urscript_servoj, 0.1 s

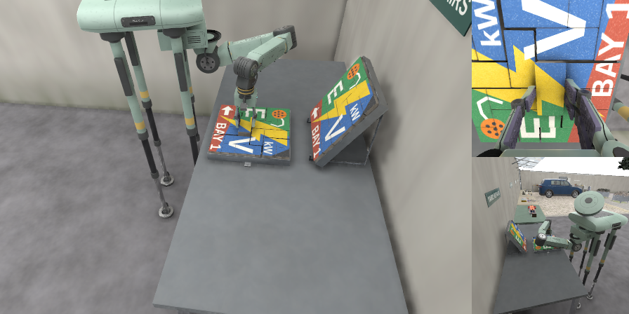R joints 8 105 76 123 70 93 -27, 346 -366 77, 0 0 -100, -96 27 0, 51. Torso joints 570. Base. Camera 187 -1343 858, 8 70 -71, 99 -13 -2
servoj([0.1327, 1.8328, 1.3267, 2.1404, 1.2207, 1.6312, -0.4756])
rq_move(147)
set_torso([0.570])
set_base([0.000, 0.000, 0.0000])

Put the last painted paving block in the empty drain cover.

servoj([0.1306, 1.8119, 1.3389, 2.1544, 1.2469, 1.6278, -0.4824])
rq_move(168)
set_base([0.000, 0.000, 0.0001])
